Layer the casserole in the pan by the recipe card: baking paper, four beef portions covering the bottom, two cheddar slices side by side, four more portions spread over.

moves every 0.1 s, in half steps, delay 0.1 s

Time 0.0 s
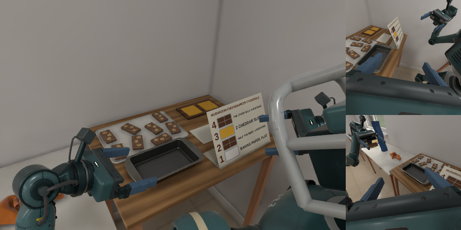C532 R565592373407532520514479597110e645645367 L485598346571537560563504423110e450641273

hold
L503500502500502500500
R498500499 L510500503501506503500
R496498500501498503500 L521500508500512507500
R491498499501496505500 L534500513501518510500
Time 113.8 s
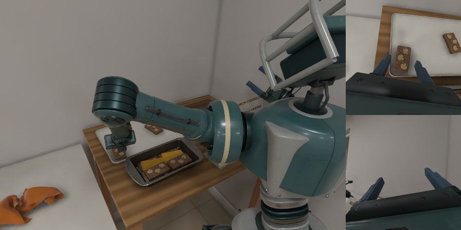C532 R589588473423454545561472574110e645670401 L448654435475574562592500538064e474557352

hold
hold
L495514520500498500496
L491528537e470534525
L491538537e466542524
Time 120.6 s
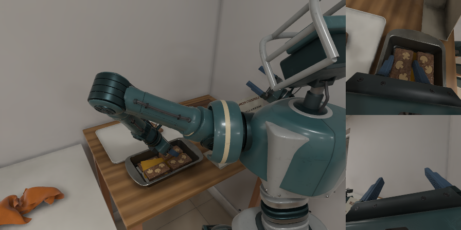C532 R589588473423454545561472574110e645670401 L507660434556574537554500416051e466561368

L496436511500488500500
L492446523500480500500
L487470529500472500500
L483492536500466500500
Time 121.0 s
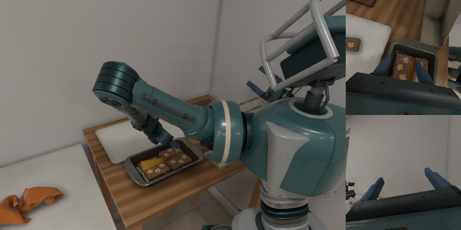C532 R589588473423454545561472574110e645670401 L507648436553574541560500420064e472552363

L482502538500464500500
L482502538502464501500
L482500538502462501500
L481502536502462501500
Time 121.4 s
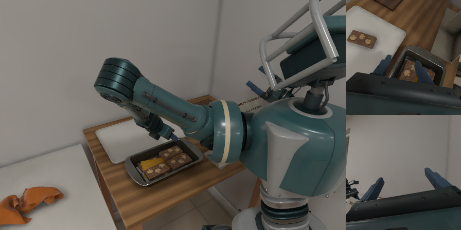C532 R589588473423454545561472574110e645670401 L503647444541574553579500438064e473552365

L481502536500462500500
L481502536500464500500
L481502536502464501500
L483502536502464501500
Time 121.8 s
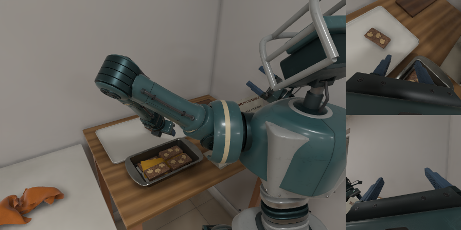C532 R589588473423454545561472574110e645670401 L499648452525575562593500463064e472551370

L483502536502464501500e492506533
L484502534501464503500e490510535
L484504533499462502500
L485504531500464500500
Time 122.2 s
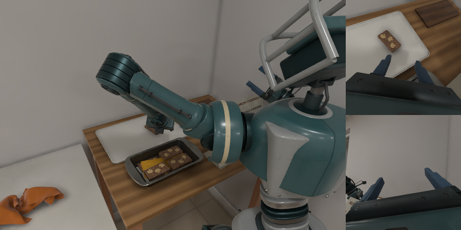C532 R589588473423454545561472574110e645671402 L495648460507574567599500489064e470553377

L485506531502464501500
L485506531502464501500
L487508529500464500500
L487508529500464500500
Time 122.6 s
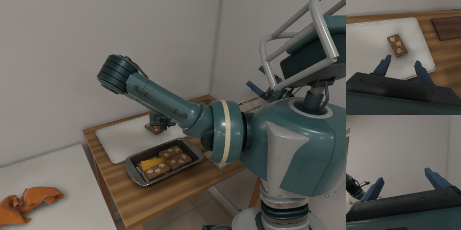C532 R589588473423454545561472574110e645670401 L492650466489574566599500516064e468557386

L488508528501462503500
L488508528501464503500
L488508528502464501500
L488506528502464501500
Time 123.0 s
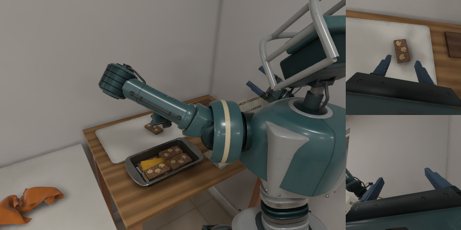C532 R589588473423454545561472574110e645670401 L490652473471574560590500543064e464566396

L491506525502466501500
L494504523502470501500
L495504520500476500500
L495502513500482500500
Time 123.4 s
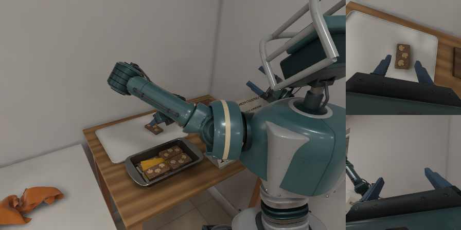C532 R589588473423454545561472574110e645670401 L487653478457574551577500564064e468568408

hold
L499500502
hold
hold
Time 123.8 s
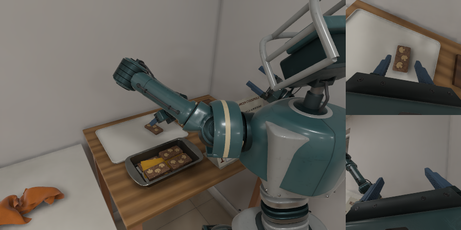C532 R589588473423454545561472574110e645670401 L487654480453574547571500570064e470567413

L487514512
L474530525500498500500
L472538524
L481536519
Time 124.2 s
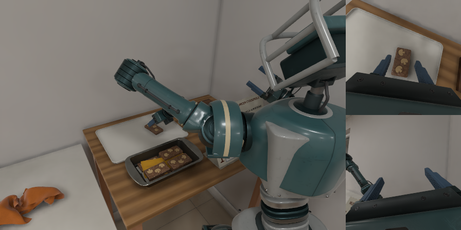C532 R589588473423454545561472574110e645670401 L483658483452574547570500571064e471568414

L490534509
L497530503
L500518500
hold
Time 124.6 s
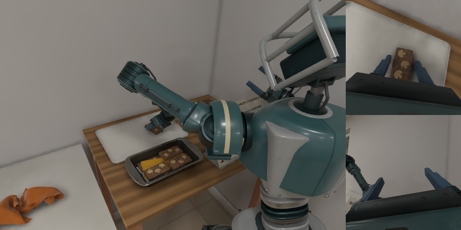C532 R589588473423454545561472574110e645670401 L482665485452575547570500571064e472572419

L500500500
L500500500500500500476
hold
hold
hold
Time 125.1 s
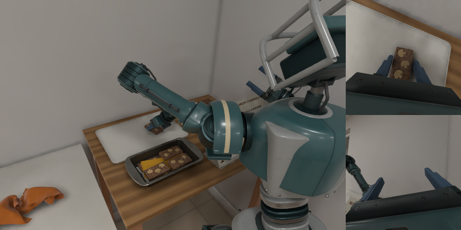C532 R589588473423454545561472574110e645670401 L482665485453575547570500571051e472572419

hold
hold
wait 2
L500472500
L498444499500502500500
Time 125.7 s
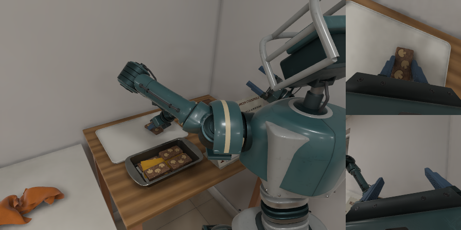C532 R589588473423454545561472574110e645670401 L482664485452575547570500571044e472572419

L499428491500508500500
L500432481500516500500
L502456469500524500505
L501484460498532499500e463520408
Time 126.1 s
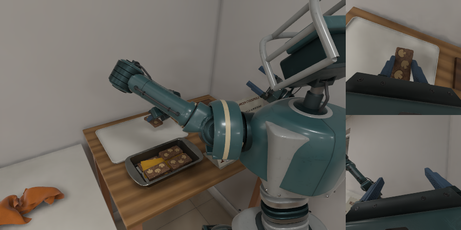C532 R589588473423454545561472574110e645670401 L481650482457574552577500564043e468567408

L502498458498536499500e469522408
L506500460498538499500e486498421
L506500460500538500500
L505500457500536500500
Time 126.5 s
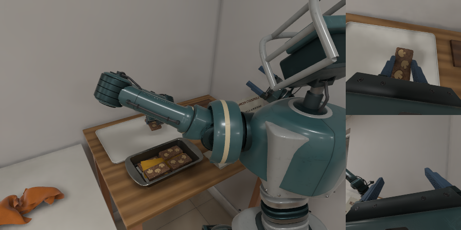C532 R589588473423454545561472574110e645670401 L482649474472574561591500541042e462569389

L501500454498536499500
L501500454498536499500
L502502452499536497500
L504502453499538497500
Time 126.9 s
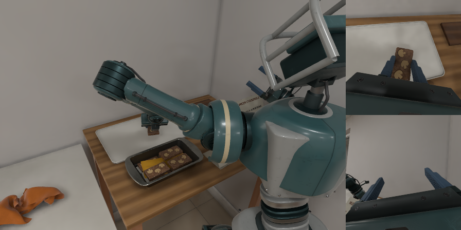C532 R589588473423454545561472574110e646670401 L483649464490574566599500515042e467558379

L504502453500538500500
L504502453500536500500
L506502453498536499500
L504500453498538499500
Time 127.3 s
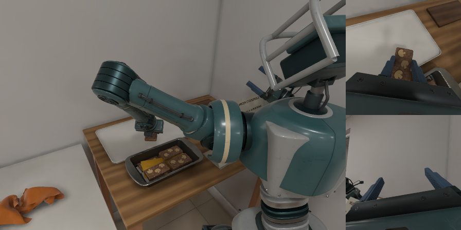C532 R589588473423454545561472574110e646670401 L484650454508574567599500488042e470554368

L504500453498538499500
L505502451498538499500
L505502451498538499500
L503502450499536497500e509498480
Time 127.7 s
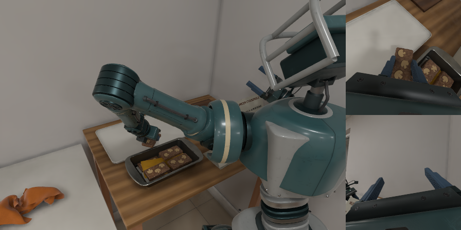C532 R589588473423454545561472574110e646670401 L485650443526574561592500460042e473553360

L503502450499536497500e507500486
L505500451500538500505e507498487
L504500448500538500500
L504502448498536499500
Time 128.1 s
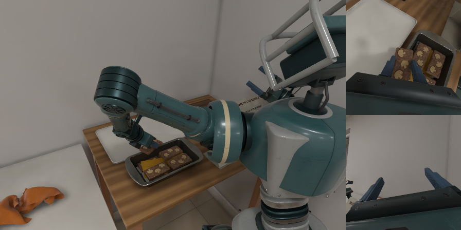C532 R589588473423454545561472574110e645670401 L485650432542574552577501436041e474553356

L504502453498536499500
L503500456498534499500
L501500466498526499500
L500500475500518500500
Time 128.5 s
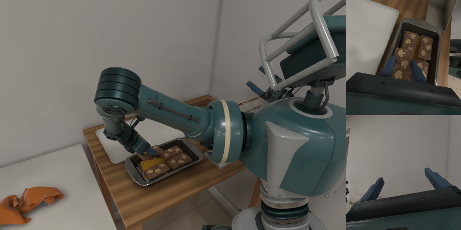C532 R589588473423454545561472574110e645670401 L486650422554574539559500419041e475553354

L500500487
L499500496500502500500
hold
hold
L501518504
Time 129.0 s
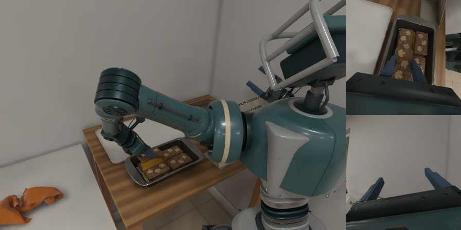C532 R589588473423454545561472574110e645670401 L486650420556574536554500416041e475553354

L500536506500502500500
L500538506
L499528502
L500522500
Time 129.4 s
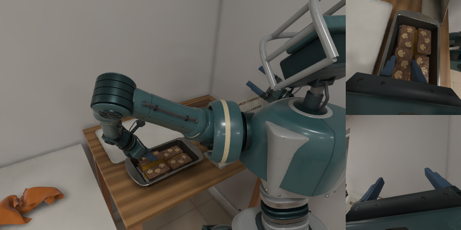C532 R589588473423455545561472574110e645670401 L486656421557574536553500415041e471557356

L500520500
L500512500
L500504500500500500510
hold
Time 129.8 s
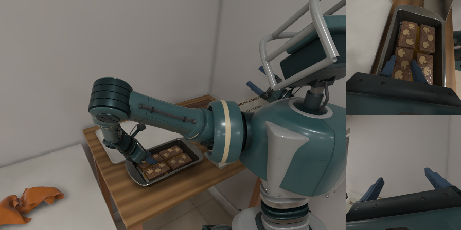C532 R589588473423454545561472574110e645670401 L486660421557574536554500416041e470560357

hold
hold
hold
hold
L500472500
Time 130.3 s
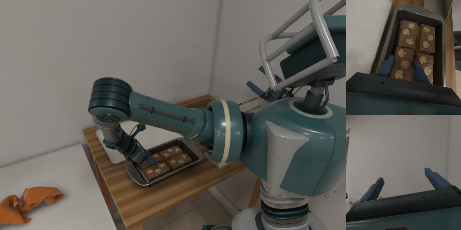C532 R589588473423454545561472574110e645670401 L486660421557574536554500416051e469560357

L498442499500500500540
L495426496501500496540e536456481
L486422493505500493540
L470418483508500488540
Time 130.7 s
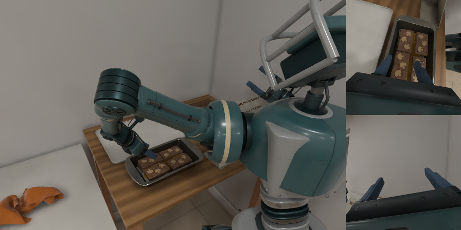C532 R589588473423454545561472574110e645671401 L485648420558573536554500416065e474554355

L458416475510500484540
L451420470511500481500
L451430470511500481500
L460446475510500484500
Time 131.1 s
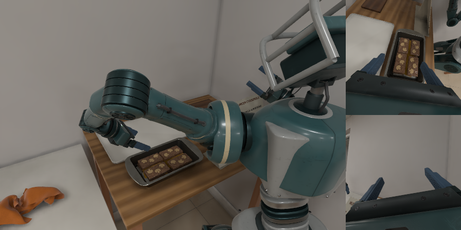C532 R589588473423454545561472574110e645671402 L476630415565563541554500416101e480551347

L473460482506500489500
L486480491
L495494496501500498500
L500500500
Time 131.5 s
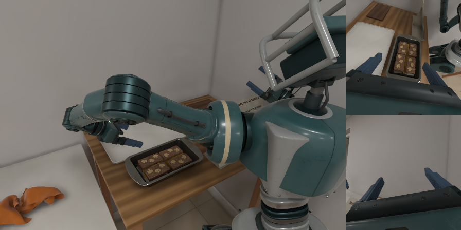C532 R589588473423454545561472574110e645671402 L471623411569558544554500416110e481553345

hold
hold
hold
hold
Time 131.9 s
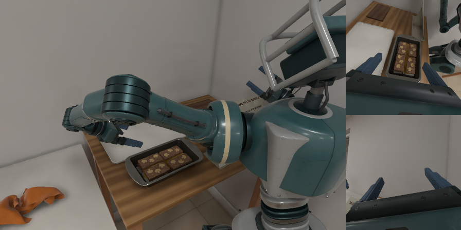C532 R589588473423454545561472574110e645671402 L471623411569557544553500416110e481553344

hold
hold
hold
hold
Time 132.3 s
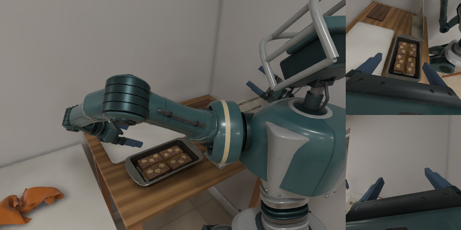C532 R589588473423454545561472574110e645671402 L471623411569558544553500415110e481553344

done
